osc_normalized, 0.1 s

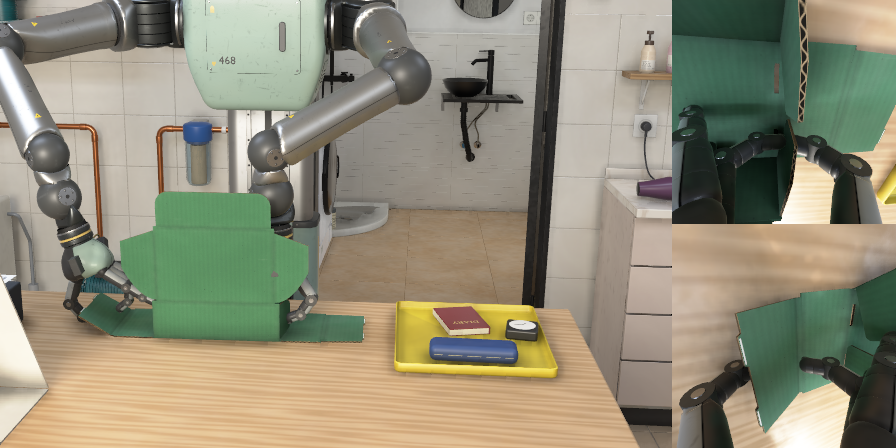R 501 -211 13, -1 34 -94, -2 94 34, 33, tips 0 -27 130, 23 103 129, 0 24 130, -23 98 134. L 520 115 19, 3 10 -99, 1 99 10, 0, tips 0 11 129, 23 -91 138, 0 -6 131, -23 -86 140. Base. Camera 2025 312 595, -97 -7 -25, -7 100 1

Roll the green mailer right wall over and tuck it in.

[-0.001, 0.076, 0.007, 0.046, 0.001, -0.001, 0.50, 0.000, 0.000, 0.000, 0.000, 0.000, 0.000, 0.000, 0.000, 0.000, 0.000, -0.003, 0.006, 0.000, 0.000, 0.000, 0.000, 0.000, 0.000, 1.00, 0.000, 0.000, 0.000, 0.000, 0.000, 0.000, 0.000, 0.000, 0.000, 0.000, 0.000, 0.000, 0.000, 0.000, 0.000]
